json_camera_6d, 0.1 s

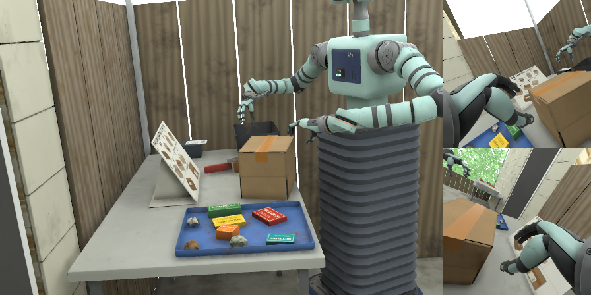R 117 -121 2047, 13 97 -20, -65 -7 -76, 52, tips 13 7 105, 18 71 105, 3 72 105. L 275 -37 1601, -23 59 77, 86 49 -12, 51, tips 13 -7 104, 18 -71 105, 3 -71 105. Base. Camera 660, -8 -96 -25
{"right": {"position": [0.117, -0.121, 2.047], "rotation": [0.752, -0.227, -0.618, -0.646, -0.071, -0.760], "gripper": 0.052, "thumb": [0.013, 0.007, 0.105], "index": [0.018, 0.071, 0.105], "middle": [0.003, 0.072, 0.105]}, "left": {"position": [0.275, -0.037, 1.601], "rotation": [0.457, -0.638, 0.620, 0.860, 0.495, -0.125], "gripper": 0.051, "thumb": [0.013, -0.007, 0.104], "index": [0.018, -0.071, 0.105], "middle": [0.003, -0.071, 0.105]}, "base": [0.000, 0.000, 0.000]}

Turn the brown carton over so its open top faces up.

{"right": {"position": [0.117, -0.120, 2.047], "rotation": [0.752, -0.228, -0.619, -0.646, -0.070, -0.760], "gripper": 0.052, "thumb": [0.012, 0.007, 0.105], "index": [0.018, 0.071, 0.105], "middle": [0.003, 0.072, 0.105]}, "left": {"position": [0.275, -0.037, 1.601], "rotation": [0.456, -0.638, 0.620, 0.861, 0.494, -0.125], "gripper": 0.052, "thumb": [0.013, -0.007, 0.104], "index": [0.018, -0.071, 0.105], "middle": [0.003, -0.071, 0.105]}, "base": [0.012, 0.036, -0.123]}
